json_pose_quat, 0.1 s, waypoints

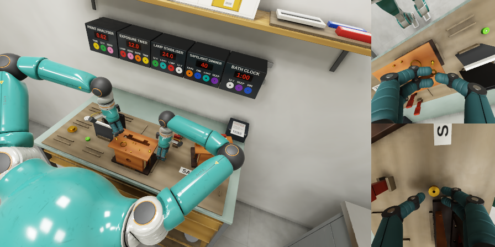R 458 -130 53, 1 -1 -100, -100 0 -1, 31, tips 0 -25 146, 12 24 146, -12 24 146. L 390 82 179, 6 -8 -99, 51 86 -4, 3, tips 0 12 130, 12 -10 131, -12 -6 129. Base. Camera -101 -327 823, 72 15 -68, 32 -94 13
{"right": {"position": [0.458, -0.130, 0.053], "rotation": [0.000, 0.707, -0.707, 0.005], "gripper": 0.031, "thumb": [0.000, -0.025, 0.146], "index": [0.012, 0.024, 0.146], "middle": [-0.012, 0.024, 0.146]}, "left": {"position": [0.390, 0.082, 0.179], "rotation": [0.040, 0.266, 0.963, -0.033], "gripper": 0.003, "thumb": [0.000, 0.012, 0.130], "index": [0.012, -0.010, 0.131], "middle": [-0.012, -0.006, 0.129]}, "base": [0.000, 0.000, 0.000]}

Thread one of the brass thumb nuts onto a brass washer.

{"right": {"rotation": [-0.001, 0.702, -0.712, 0.004]}, "left": {"position": [0.389, 0.080, 0.169], "rotation": [0.040, 0.273, 0.961, -0.036], "gripper": 0.000, "thumb": [0.000, 0.010, 0.128], "index": [0.012, -0.005, 0.128]}, "base": [0.000, 0.000, -0.001]}
